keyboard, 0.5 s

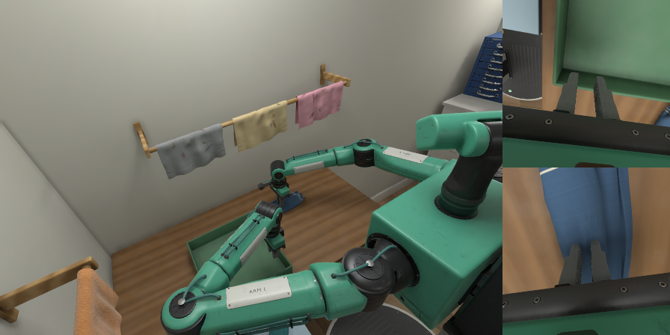R 30 908 897, -1 100 0, -46 0 89, 13. L -24 817 558, 0 100 0, -46 -1 89, 22. Base. Camera 1730, -8 60 80, 99 13 0

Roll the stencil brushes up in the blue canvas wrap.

R> a4 r1 w9 x1
